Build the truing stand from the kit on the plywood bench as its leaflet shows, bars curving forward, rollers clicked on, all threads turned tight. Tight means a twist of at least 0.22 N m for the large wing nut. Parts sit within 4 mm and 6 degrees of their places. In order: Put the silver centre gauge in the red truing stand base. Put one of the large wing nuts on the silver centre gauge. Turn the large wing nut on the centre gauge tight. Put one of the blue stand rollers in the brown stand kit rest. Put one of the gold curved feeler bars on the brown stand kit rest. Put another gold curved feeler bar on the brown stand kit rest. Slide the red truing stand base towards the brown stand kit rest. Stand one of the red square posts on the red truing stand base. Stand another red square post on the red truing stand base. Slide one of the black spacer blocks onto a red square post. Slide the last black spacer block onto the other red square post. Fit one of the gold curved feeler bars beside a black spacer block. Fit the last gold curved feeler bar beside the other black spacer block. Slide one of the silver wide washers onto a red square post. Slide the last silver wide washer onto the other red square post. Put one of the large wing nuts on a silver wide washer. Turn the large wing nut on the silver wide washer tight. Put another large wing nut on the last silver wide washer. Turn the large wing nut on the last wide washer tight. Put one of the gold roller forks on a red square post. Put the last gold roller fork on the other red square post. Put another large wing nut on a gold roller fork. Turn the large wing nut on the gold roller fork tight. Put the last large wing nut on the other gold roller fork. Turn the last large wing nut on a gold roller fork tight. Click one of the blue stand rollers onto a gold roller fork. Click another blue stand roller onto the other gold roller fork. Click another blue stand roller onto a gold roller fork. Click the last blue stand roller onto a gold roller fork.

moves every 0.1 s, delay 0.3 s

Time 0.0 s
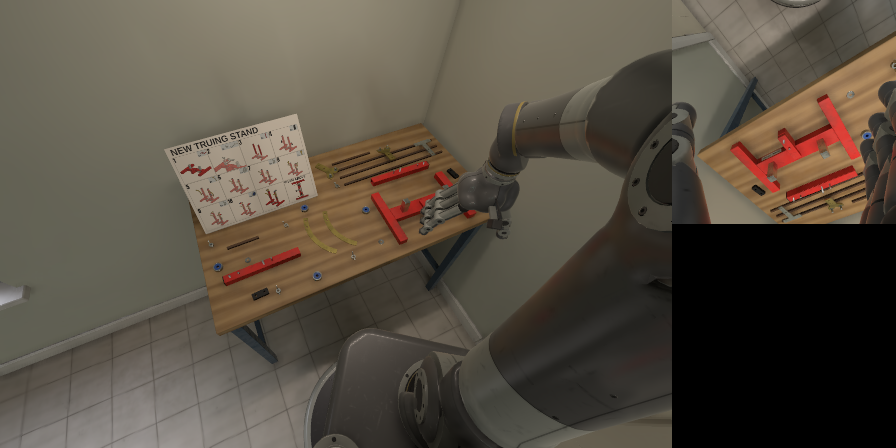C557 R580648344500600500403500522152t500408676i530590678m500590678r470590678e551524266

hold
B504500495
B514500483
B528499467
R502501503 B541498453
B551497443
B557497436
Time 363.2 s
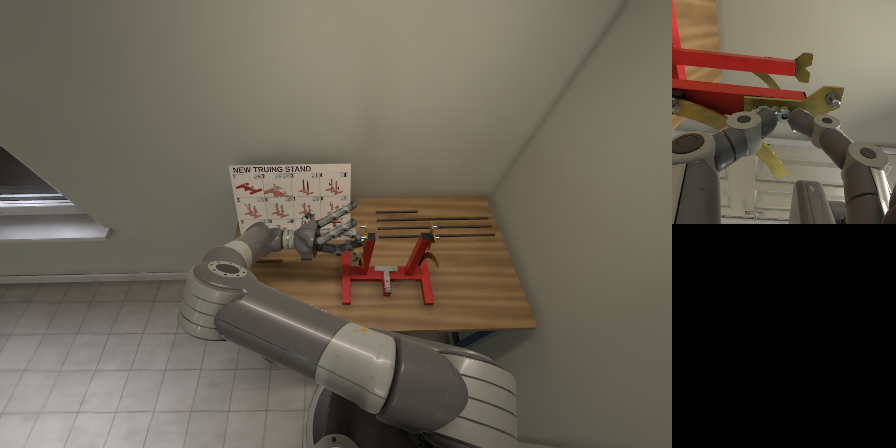C557 R516684355600500498500400495010t500481674i530623658m500515678r470626656e456614286

R501501500508500499500t500506503
Rt500508503
R501500500499500500500m500498499
R500500500496499501500t500504499m500496498
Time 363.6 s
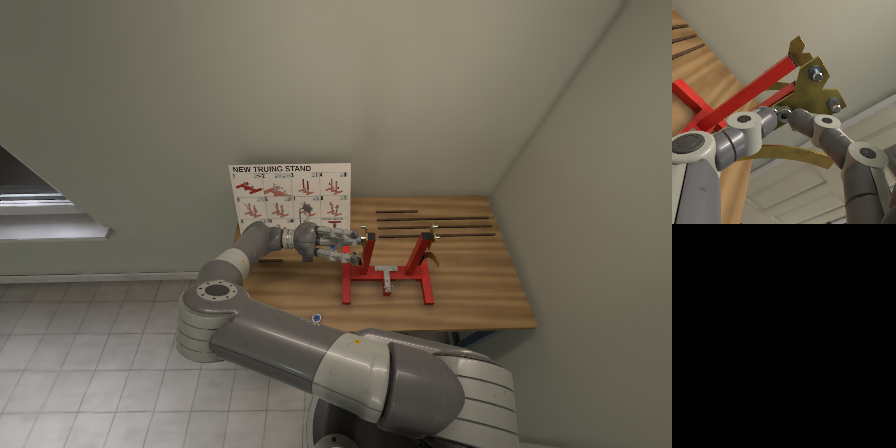C557 R516683355600500499500423436010t500482675i530623658m500515678r470626656e454619281

R497499500478500500500t500500497m500495497
R493499500458500500500t500492497m500493497
R492500501451500501500t500491497
R493500500451500500500t500493498m500500501e509482522
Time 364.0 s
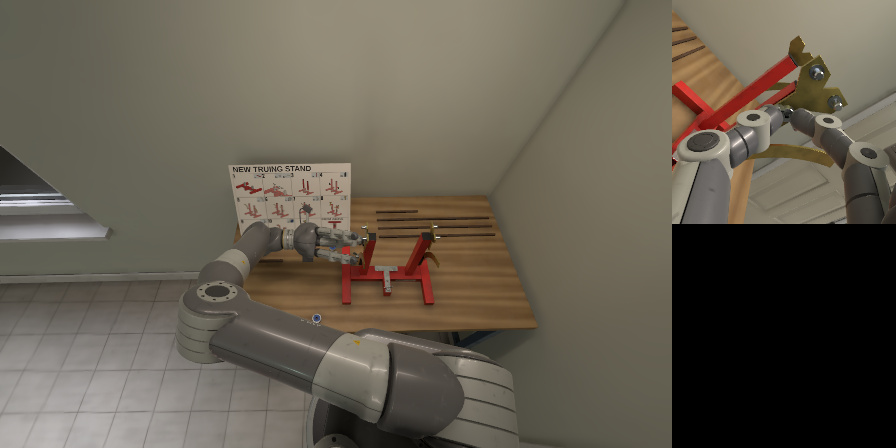C557 R516683355600500499500422437006t500487678i530623658m500516679r470626656e454619281

R494500500451500500500t500499500m500503502e509485521
R495500501451501500500t500503501m500504502
R497500500451501500500t500504501
R499500500450500501500
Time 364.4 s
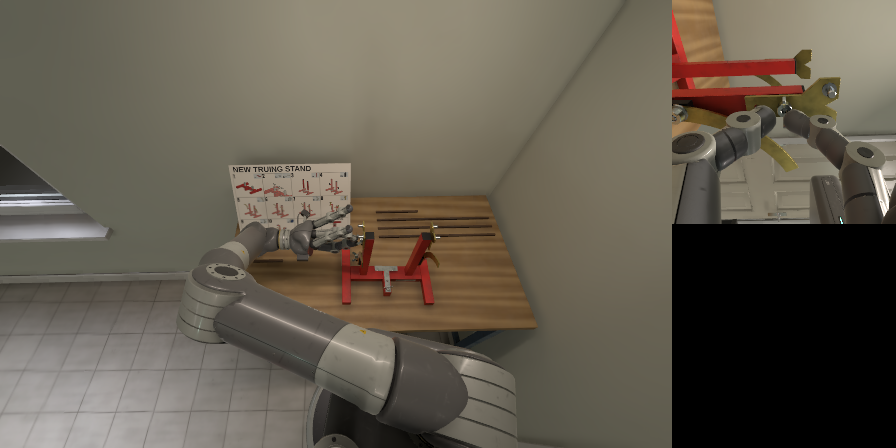C557 R513684355600500499500400501007t500480675i530623658m500510676r470626656e457613288

R501500500449500501500m500501500
R501500500450500500500
R500500500451500500500
R500500500451500500500
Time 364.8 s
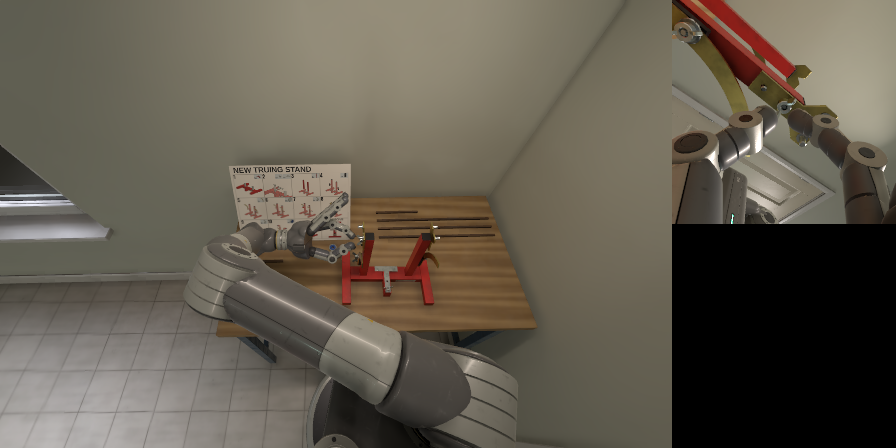C557 R512684355600500499501428570008t500482676i530623658m500514678r470626656e460609294

R500500500451501500500
R500500500451501500500
R501500500452500500500
R502500499451500500500
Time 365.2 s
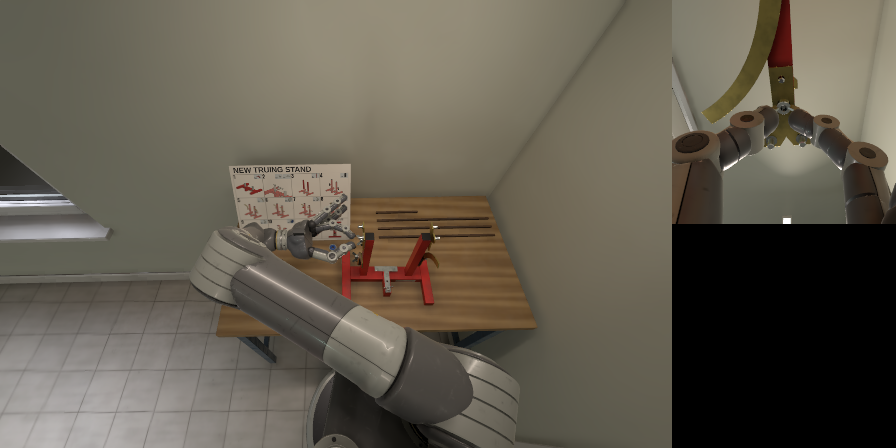C557 R512684355600500499501497600008t500483676i530623658m500514678r470626656e463606298

R504500499450500500500
R509500500464500500500
R514500500
R512500499513500500500e497500495
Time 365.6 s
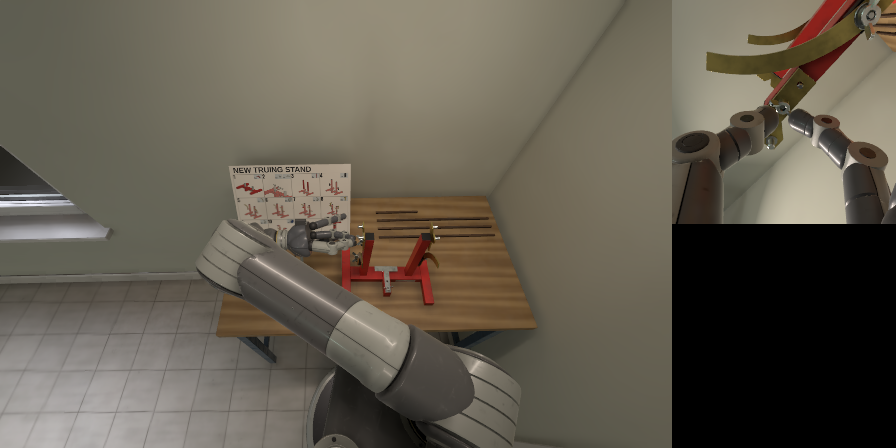C557 R512684355600500499501566575008t500483676i530623658m500514678r470626656e465605301

R505500500536500500500e491506487
R500500500547500500500t500501500
R500500500549500500500t500502499
R501500500549500500500t500503499
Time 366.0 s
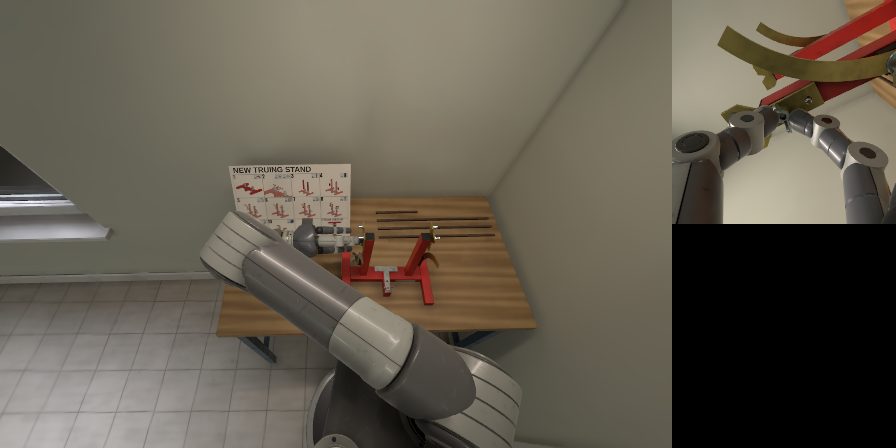C557 R516684355600500499501582558008t500483676i530623658m500514678r470626656e465603302

R501500500549500500500t500504499
R500500500550499500500t500505499
R501500500551499500500
R501500500551500500500m500498500
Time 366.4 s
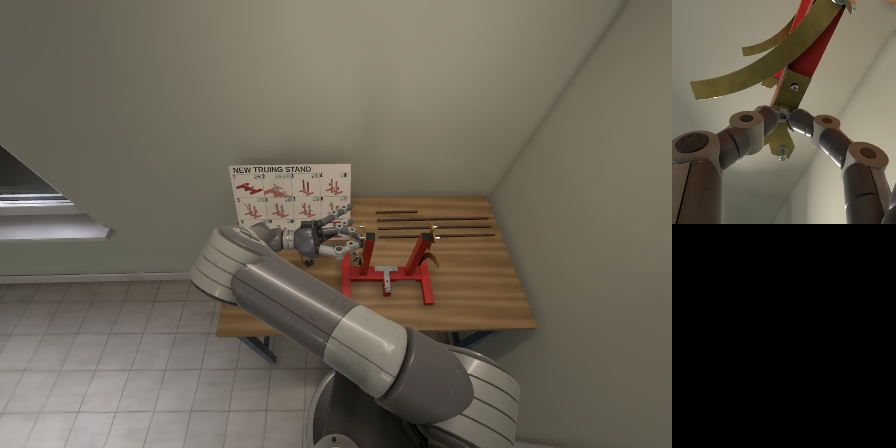C557 R516684355600499499502523597009t500483676i530623658m500515678r470626656e462606297

R501500500551500500500t500502499m500497500
R501500500551500500500t500500499m500496500
R501500500552500500500
R501500500553500500500
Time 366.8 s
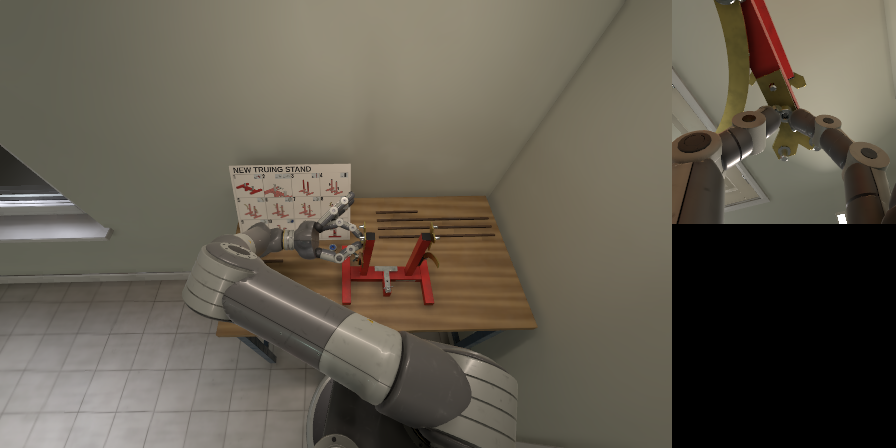C557 R517684355600500499501448585008t500485676i530623658m500516678r470626656e459609293

R500500500554499500500
R500500499554499499500
R501500499553500499500
R501500500551500500500t500500501m500499499
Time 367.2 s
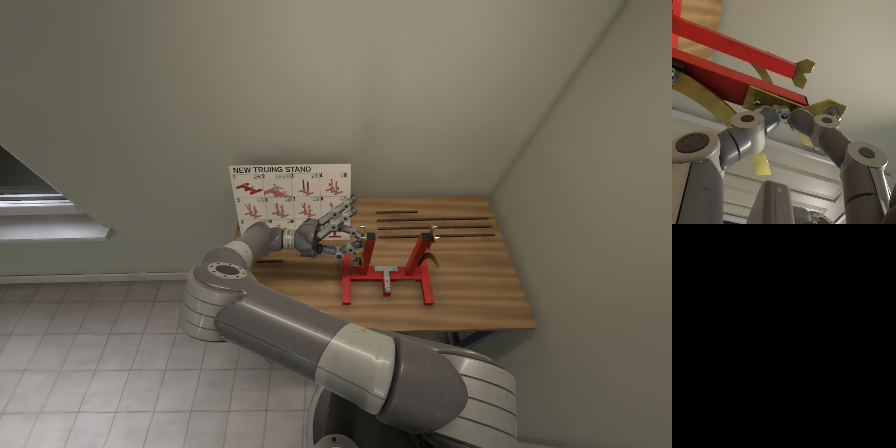C557 R517684355600500498500402522008t500483675i530623658m500515679r470626656e456614286

R500500500533500500500m500499498
R500500500512500500500m500500498
Rm500499498
R501500500t500501500m500498498
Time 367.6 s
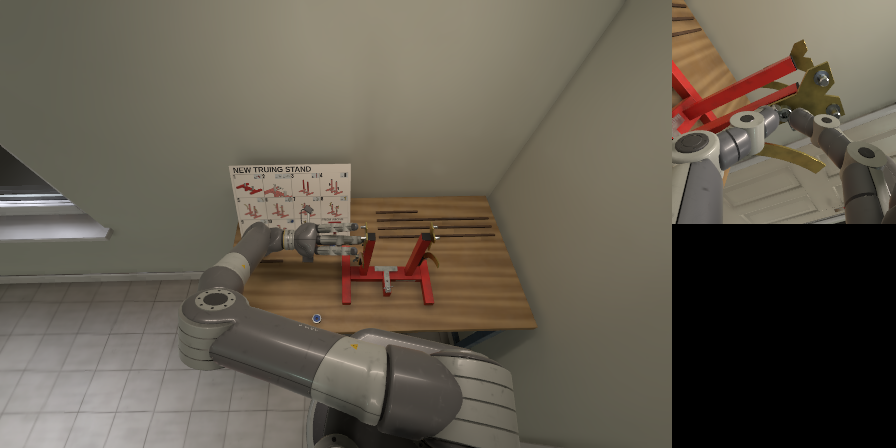C557 R517684355600500498499417444009t500483676i530623658m500515679r470626656e453623278

Rt500502500m500497499
R498500500486500500500
R494500500464500500500
R492500500452500501500t500500499m500499501
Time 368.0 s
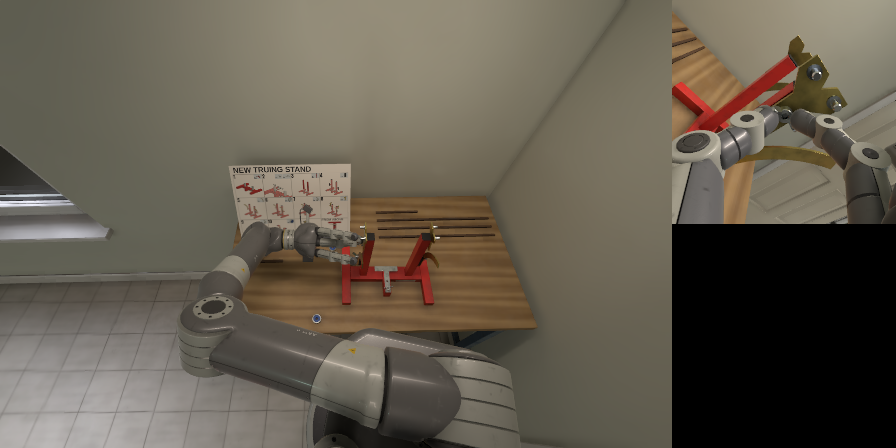C557 R517684355600500498499424435010t500483676i530623658m500516677r470626656e453625277

R492500501449500501500
R493500500448500500500
R495500500448500500500
R497500500449500500500e509483520
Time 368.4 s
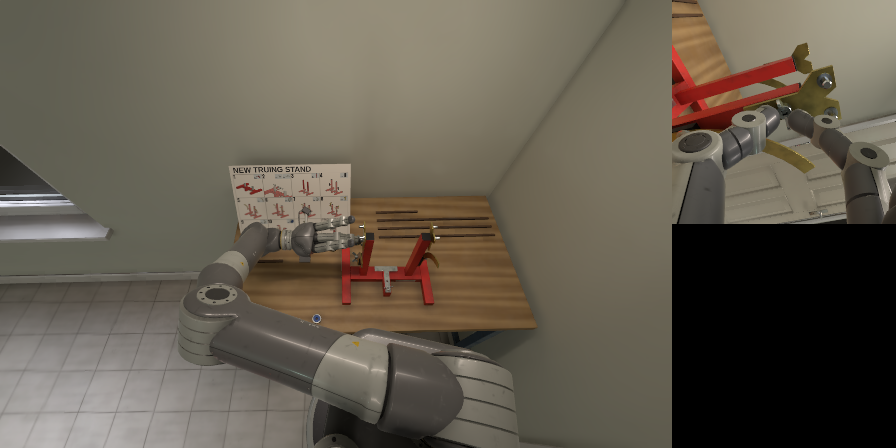C557 R514684355600500499500403475006t500484676i530623658m500514677r470626656e454619281

R499500500449501500500
R500500500449501500500
R500500500449500501500
R500500500450500501500
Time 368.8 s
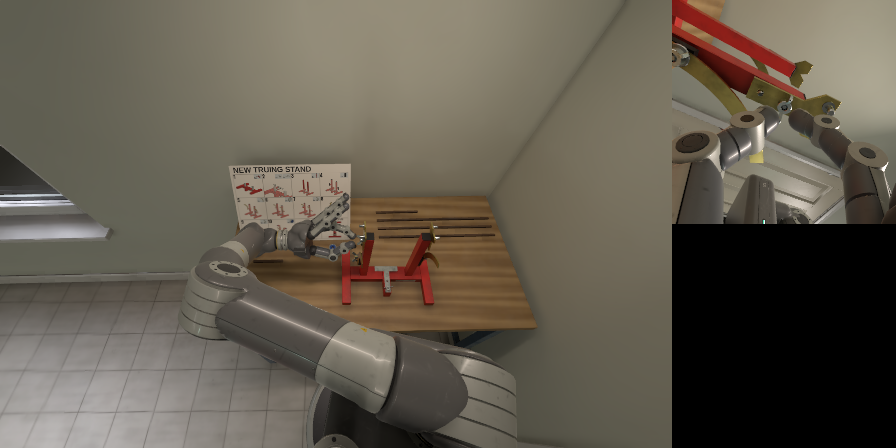C557 R512684355600500499500415552008t500483676i530623658m500514678r470626656e458612289

R501500500451500500500
R501500500451500500500
R500500500451501500500
R500500500451501500500
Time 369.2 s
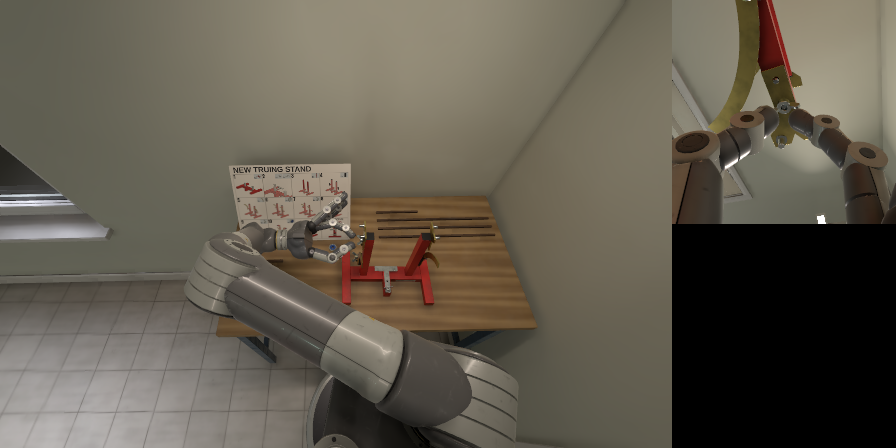C557 R512684355600500499501476597008t500483676i530623658m500514678r470626656e461608295

R501500500451500500500
R504500500451500500500
R507500499460500500500e509492513
R513499500480500500500e509491512
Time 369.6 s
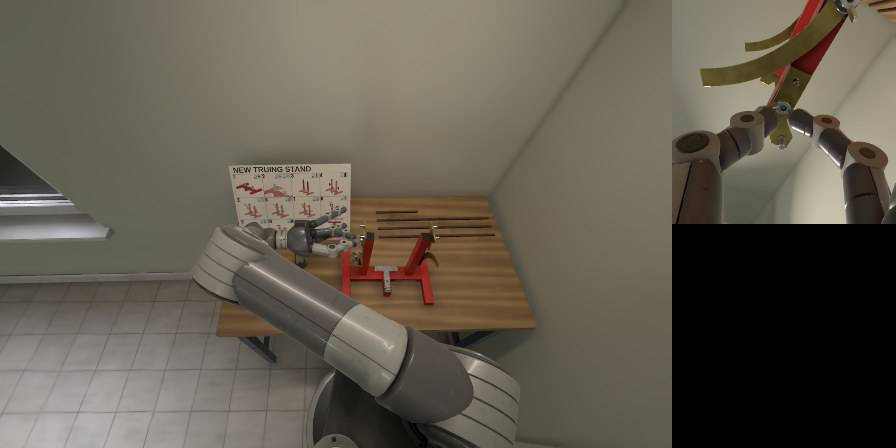C557 R512684355600500499501550587008t500483676i530623658m500514678r470626656e463606299

R514500500505500500500e500497499
R508500499530500500500e488508483
R500500499545500500500t500501500e487510481
R499500500549500500500t500502500
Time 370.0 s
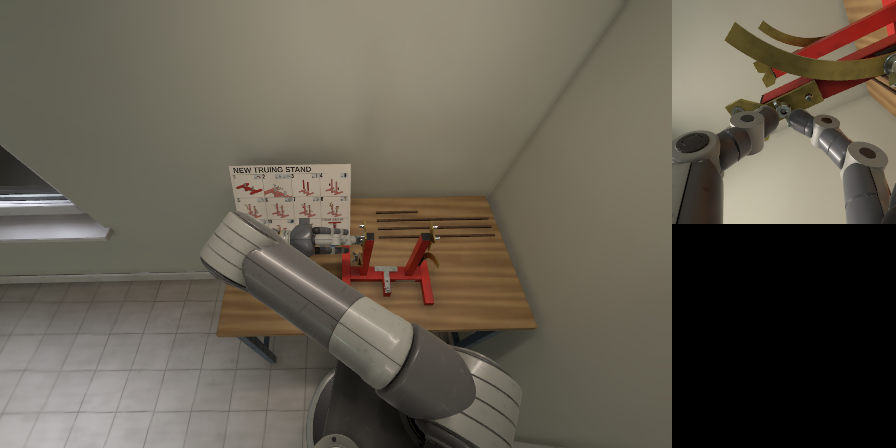C557 R515684355600500499500588547008t500483676i530623658m500514678r470626656e467603304

R501500501550500500500t500504500
R502501500551500500500t500505499
R501500499551500500500
R500500500552499500500
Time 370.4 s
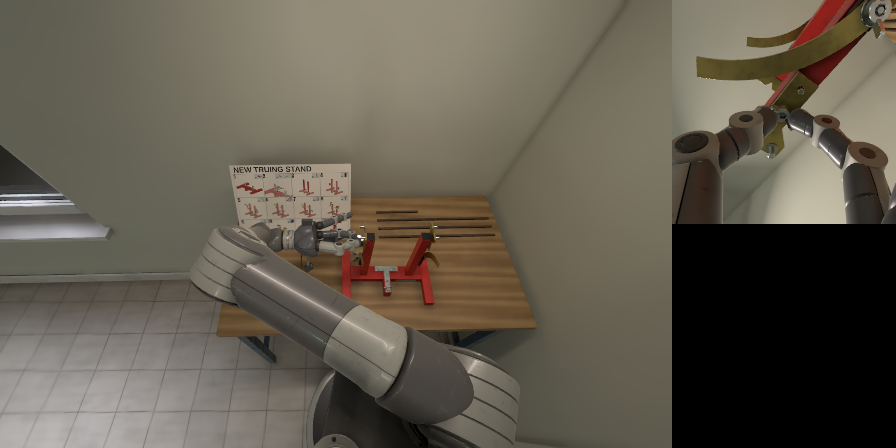C557 R517684355600500499501548588009t500482676i530623658m500515678r470626656e463606298

R501500501552499500500t500502498m500498499
R501500500552500500500t500501498m500497498
R500500500551500500500t500500498m500496498
R500500500552500499500t500499499
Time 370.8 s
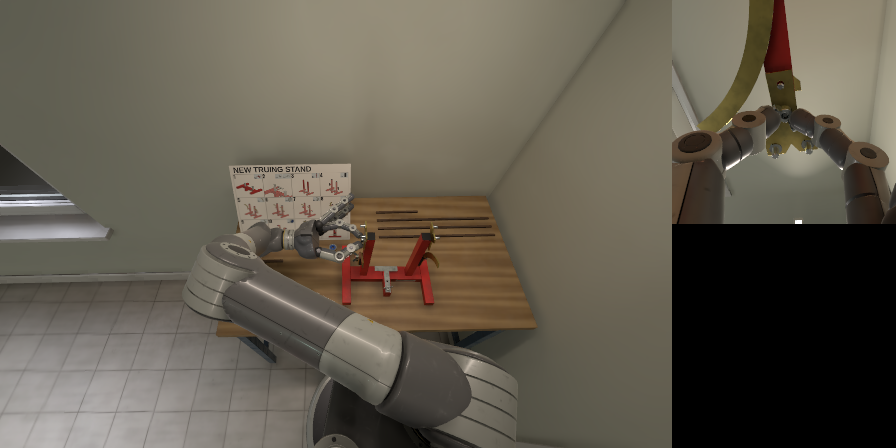C557 R517684355600500499501471596008t500485676i530623658m500516679r470626656e459609292

R500500500554500500500t500498500m500495499
R501500499554500500500
R501500499554500500500
R501500500554499499500
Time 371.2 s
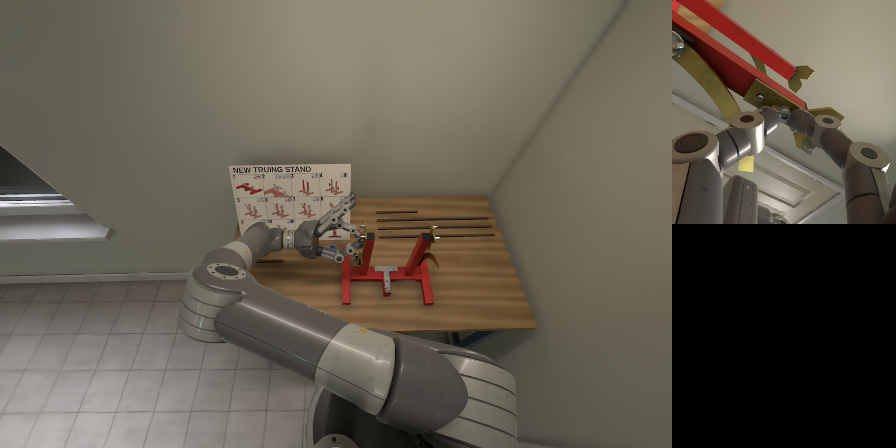C557 R517684355600500498500411546008t500483675i530623658m500515677r470626656e456615286

R500501500554500499500t500502501m500500501
R500501500538500500500t500503502
R501500500515499500500t500505502
Rt500505501m500498498
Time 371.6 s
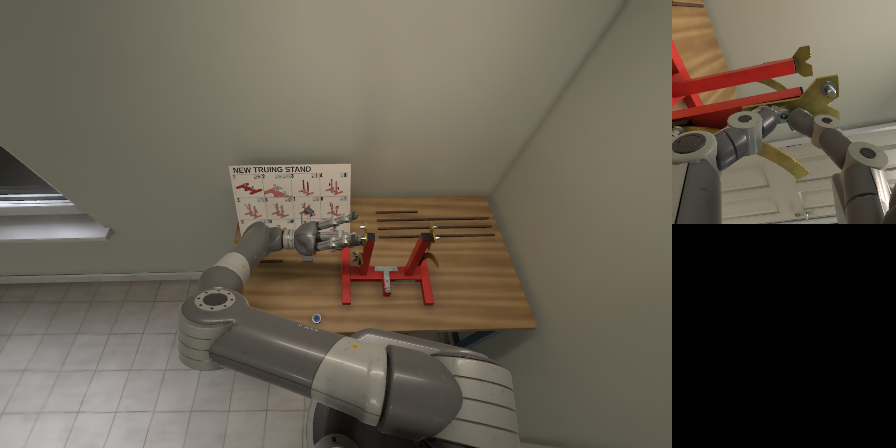C557 R517684355600500499499406465009t500482675i530623658m500514678r470626656e453623278

Rm500496497
R500500500499500500500t500503499
R497500500483501500500
R493500500461501500500
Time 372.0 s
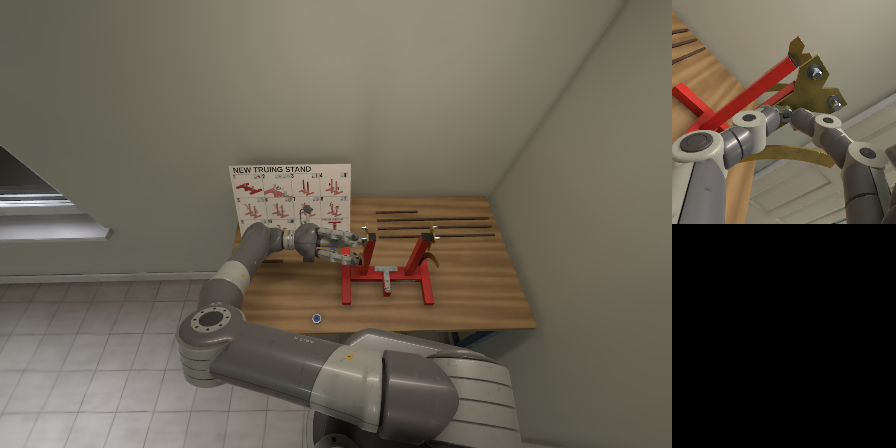C557 R517684355600500499499424435009t500484677i530623658m500516679r470626656e453628274

R492500501449500501500t500497498m500500501
R492499500446500501500t500495498
R493499499447500500500t500496499
R495500500448500500500t500499500
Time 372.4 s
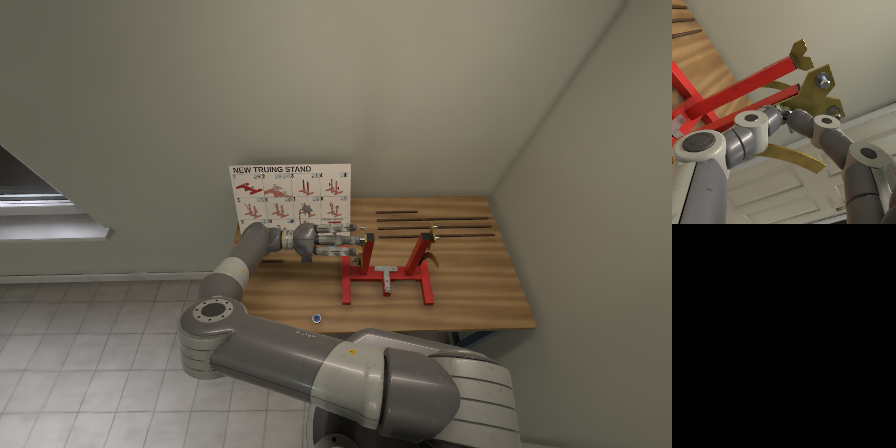C557 R515684355600499498499408460004t500486677i530623658m500513677r470626656e453625277

R498500501449501500500
R499500500449501500500
R500500500449500501500
R501501500449500501500
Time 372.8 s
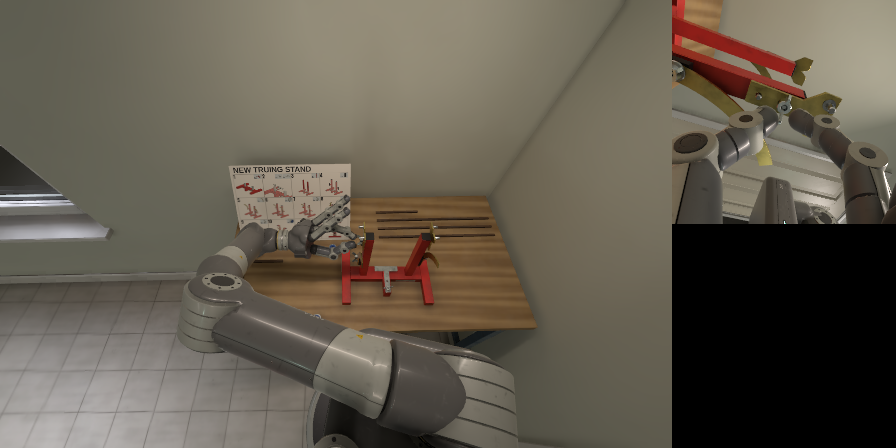C557 R512684355600500499500408539008t500483675i530623658m500514678r470626656e456616285

R501500500449500500500
R500500500450500500500e508491516
R500500500451501500500
R500500500451501500500
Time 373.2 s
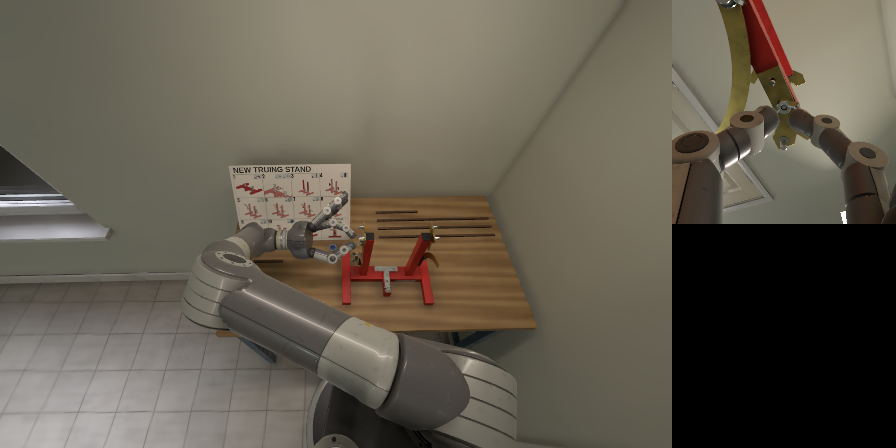C557 R512684355600500499501463593008t500483676i530623658m500514678r470626656e459610291

R501500500451500500500
R502500499450500500500
R505500499451500500500e509492513
R510500500469500500500e510491514
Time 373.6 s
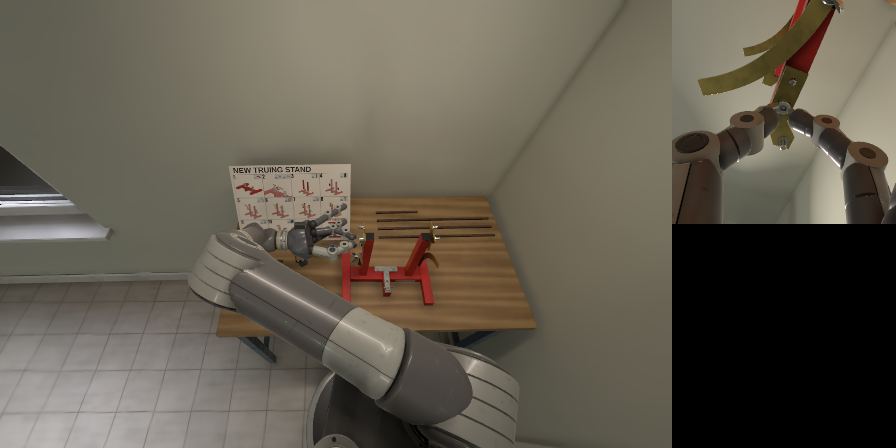C557 R512684355600500499501538593008t500483676i530623658m500514678r470626656e462607297

R515500501491501500500
R511500500517501500500
R504500500539500500500
R500500499549500500500
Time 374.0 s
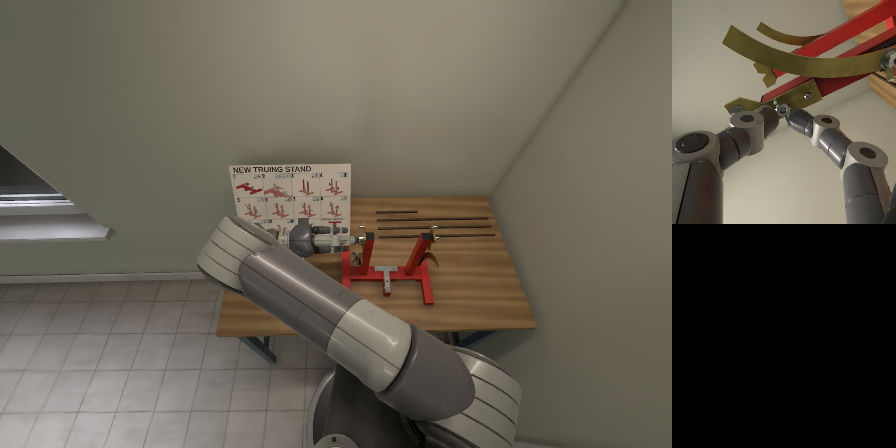C557 R514684355600500500500586550008t500483676i530623658m500514678r470626656e466603302

R500500499550500500500t500502500
R501500500550500500500t500503500
R501501500549500500500t500504500
R500501500549500500500
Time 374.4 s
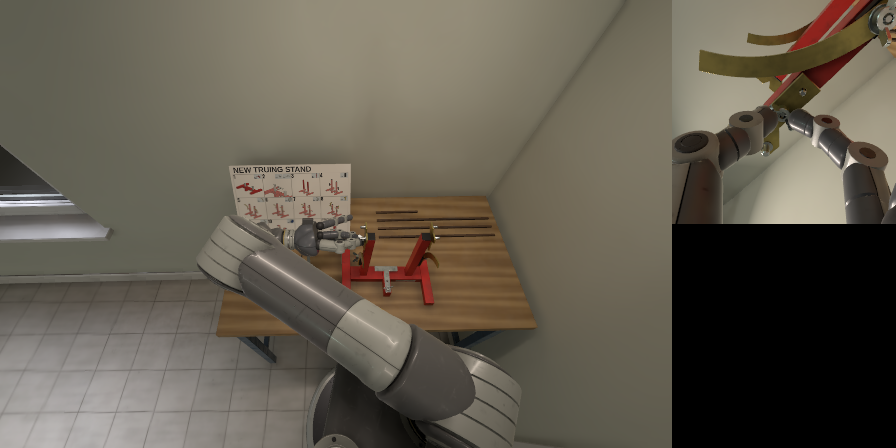C557 R517684355600500499501554584009t500482676i530623658m500514678r470626656e465603301

R501500500550500499500
R501500500550500499500t500502499
R501500500550499500500t500501498m500497499
R500500500551499500500t500500498m500496498
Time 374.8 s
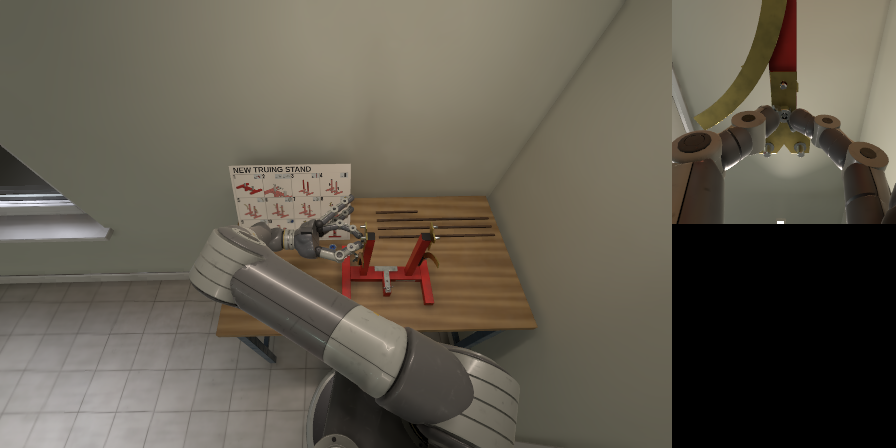C557 R517684355600500498501482598008t500484676i530623658m500515678r470626656e462606297

R500500499552500500500t500499498m500495498
R500500500552500500500
R500500500552500500500
R501500499553500499500e494513487
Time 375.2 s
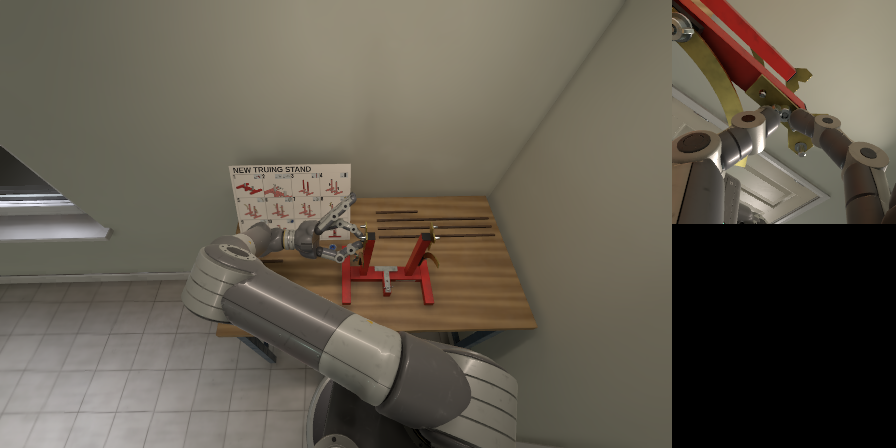C557 R517684355600500499501418558008t500484675i530623658m500515678r470626656e459609292

R501500499554499499500t500501503m500500501
R501501500551499500500t500502503
R500500500533500500500t500503503m500500501
R500500500512500500500t500503502m500498500
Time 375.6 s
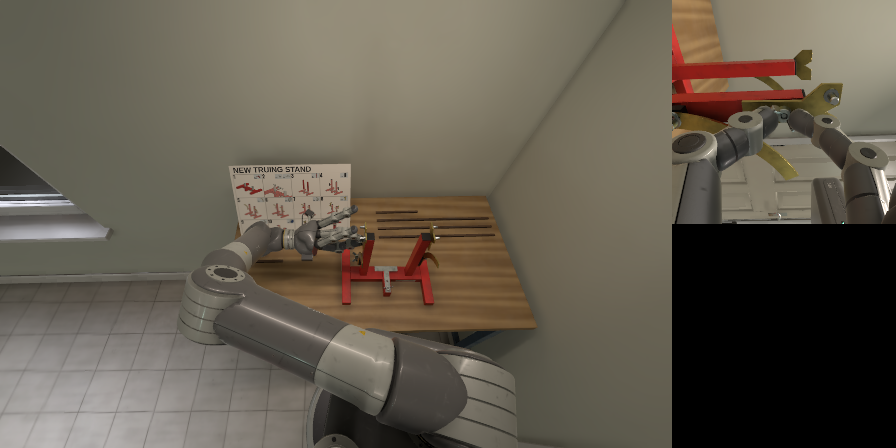C557 R517684355600500498499402481008t500482675i530623658m500514678r470626656e456615286

Rt500503500m500496499
Rt500502498m500494497
hold
R498499500488500500500
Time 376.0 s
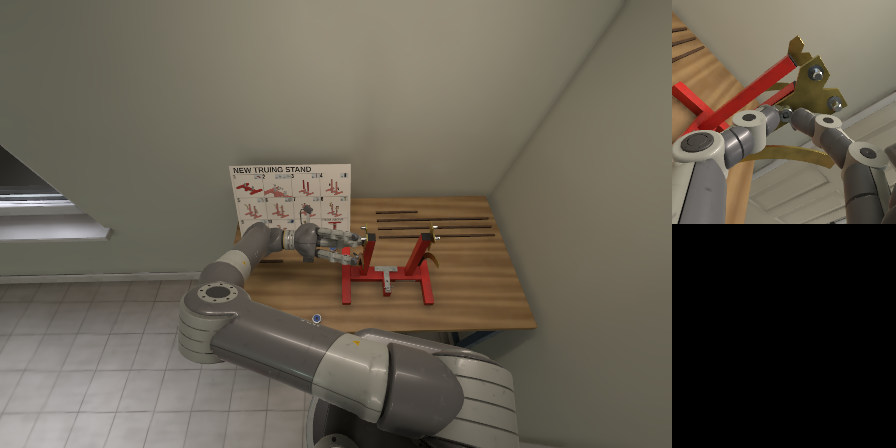C557 R517684355600500499499424435009t500484678i530623658m500517679r470626656e454620281

R495500500467500500500
R493500500453500500500
R493500500450500501500t500499499m500502501e508482521
R493500501450500501500e509483521
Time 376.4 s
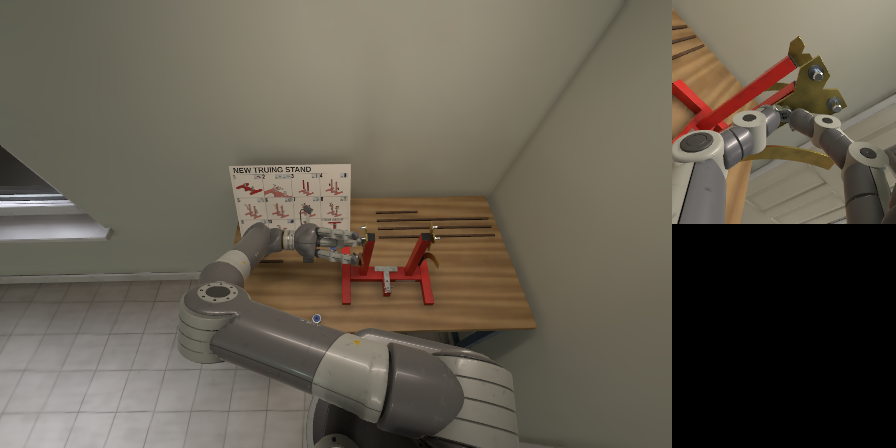C557 R516684355600500499499419441007t500484677i530623658m500515678r470626656e454619281

R494500501451501500500
R496500500451501500500
R498500500451500500500
R500499500451500500500
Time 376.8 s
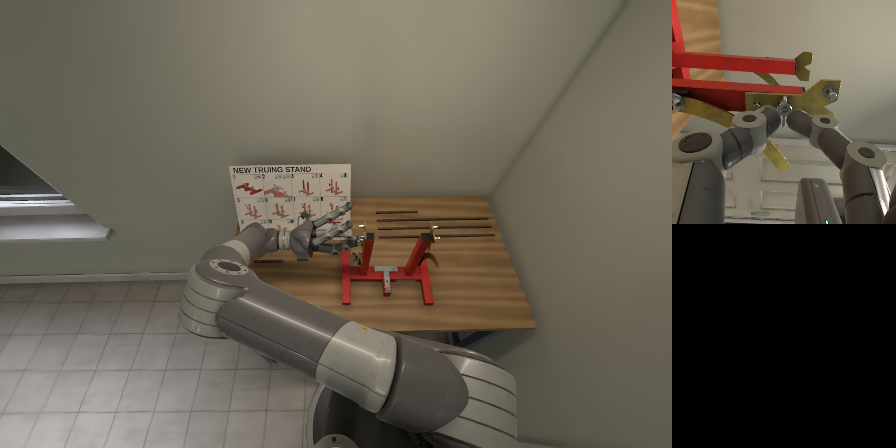C557 R513684355600500499500401511005t500484676i530623658m500513678r470626656e457612289

R501500500451500500500
R501501500450501500500
R500500500451501500500
R500499500451500501500
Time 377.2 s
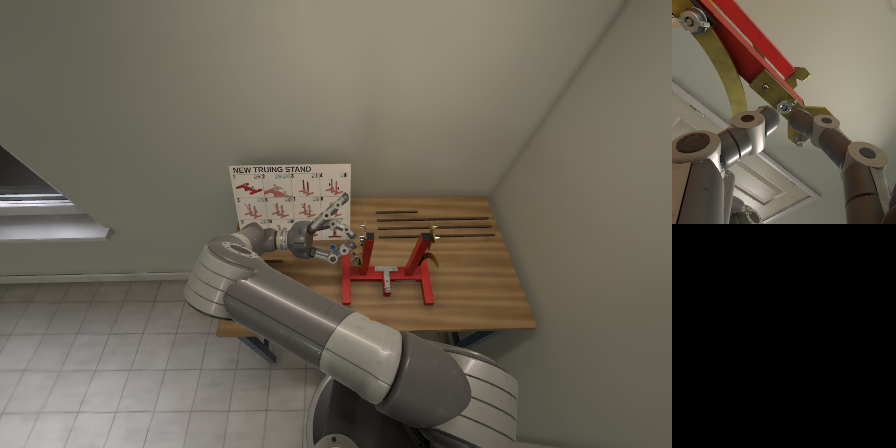C557 R512684355600499499500435576007t500484676i530623658m500514678r470626656e460609294

R500500499451500501500
R501500499451500500500
R501500501451500500500
R502500500451500500500
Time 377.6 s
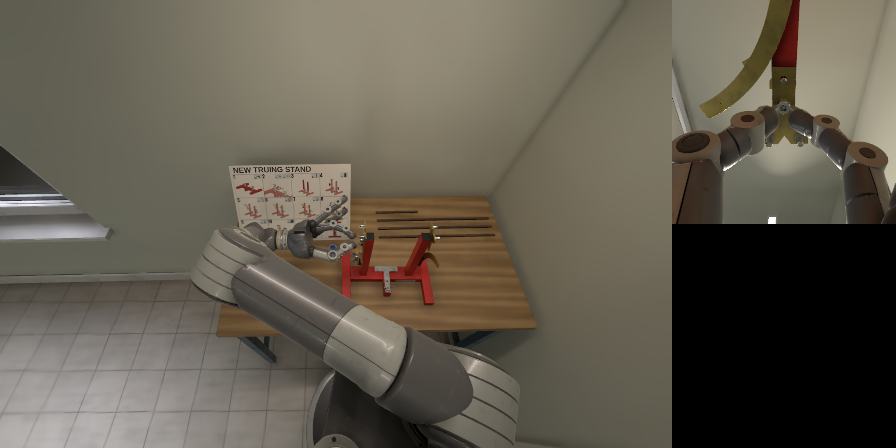C557 R512684355600500499501506600007t500484676i530623658m500514678r470626656e463606298

R505500500454500500500
R510500499472500500500
R514500500494500500500
R511500500520500500500e495502493
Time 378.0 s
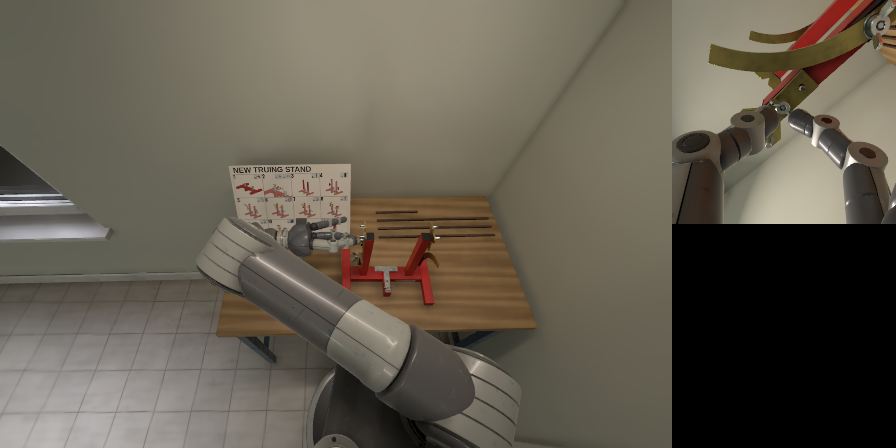C557 R512684355600500499500573568007t500484676i530623658m500514678r470626656e465604302

R504500500540500500500e490507486
R500500499549500500500
R500500500550500500500t500502500
R501500500550500500500
